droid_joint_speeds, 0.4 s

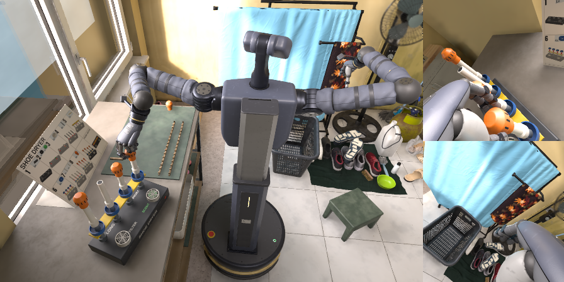R joints 36 117 -32 119 102 -49 16, 411 -459 300, 0 0 -100, 100 0 0, 96, tips 15 -12 123, 21 106 124, 4 106 125, -13 107 122, -28 104 102. L joints 105 68 55 133 -78 -80 -57, -194 495 295, 0 0 -100, 85 -53 0, 35, tips 16 -21 124, 25 -71 126, 5 -72 125, -10 -43 56, -22 -42 51. Torso joints 688. Base. Camera -941 73 1113, 71 9 -70, 11 -99 -1

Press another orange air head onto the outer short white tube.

[0.00, 0.01, 0.00, 0.01, 0.00, 0.00, 0.00, 0.00, 0.000, 0.000, 0.000, 0.000, 0.000, 0.000, 0.000, 0.000, 0.000, 0.000, 0.000, 0.000, 0.000, 0.000, 0.000, -0.02, 0.04, -0.10, -0.05, -0.06, -0.10, 0.04, 0.45, -0.001, 0.033, 0.001, -0.002, -0.029, 0.001, -0.002, -0.029, 0.001, 0.000, 0.005, 0.009, 0.003, 0.005, 0.004, 0.000, 0.000, 0.000, 0.000]
